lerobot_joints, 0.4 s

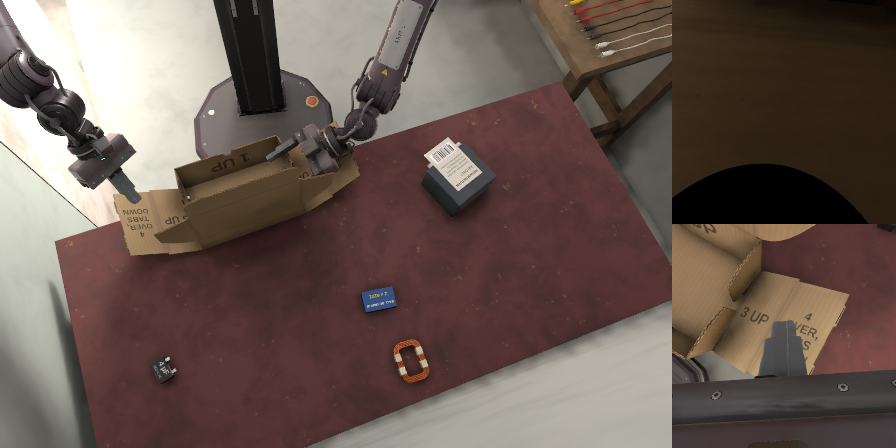R joints 29 57 -49 91 -38 -14 45, 556 -257 970, 49 34 -80, 72 -68 15, 0. L joints 56 31 -122 62 25 31 -114, 513 42 901, 26 -88 -40, 96 28 2, 86. Torso joints 915. Base. Camera 1031 51 1975, -34 8 -94, 15 99 3
{"right_j1.pos": 28.6, "right_j2.pos": 57.2, "right_j3.pos": -49.3, "right_j4.pos": 90.5, "right_j5.pos": -38.1, "right_j6.pos": -13.7, "right_j7.pos": 44.9, "right_grip.pos": 0, "left_j1.pos": 55.9, "left_j2.pos": 31.1, "left_j3.pos": -121.6, "left_j4.pos": 61.8, "left_j5.pos": 24.6, "left_j6.pos": 30.7, "left_j7.pos": -113.7, "left_grip.pos": 78, "t1.pos": 915.4, "forward.pos": 0.0, "left.pos": 0.0, "turn_left.pos": 0.0}

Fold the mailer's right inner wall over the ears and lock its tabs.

{"right_j1.pos": 24.1, "right_j2.pos": 53.2, "right_j3.pos": -43.6, "right_j4.pos": 86.3, "right_j5.pos": -29.3, "right_j6.pos": -26.2, "right_j7.pos": 68.4, "right_grip.pos": 0, "left_j1.pos": 55.2, "left_j2.pos": 30.6, "left_j3.pos": -121.4, "left_j4.pos": 60.2, "left_j5.pos": 24.0, "left_j6.pos": 31.5, "left_j7.pos": -112.8, "left_grip.pos": 78, "t1.pos": 914.7, "forward.pos": 0.0, "left.pos": 0.0, "turn_left.pos": 0.0}
